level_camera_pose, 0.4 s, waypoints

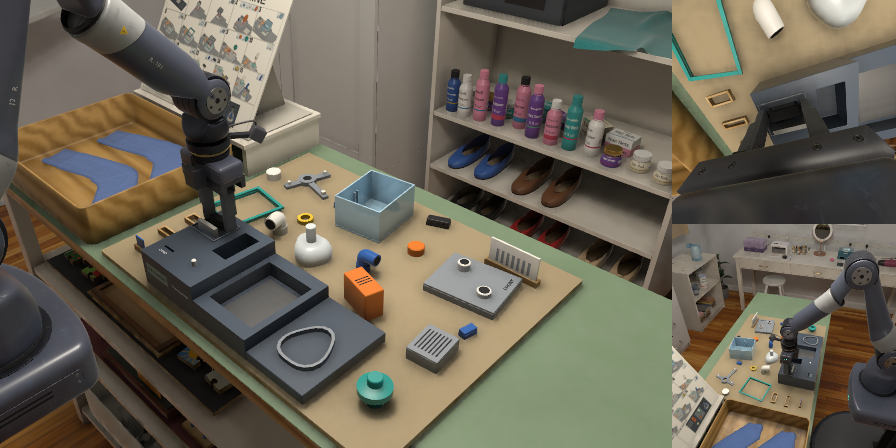R -208 617 949, 1 100 1, 71 0 -71, 48. Base. Camera 716, -1 56 83, 100 2 0
R448654487501600501571500429048 B500500500

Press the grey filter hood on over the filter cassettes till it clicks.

R448652487
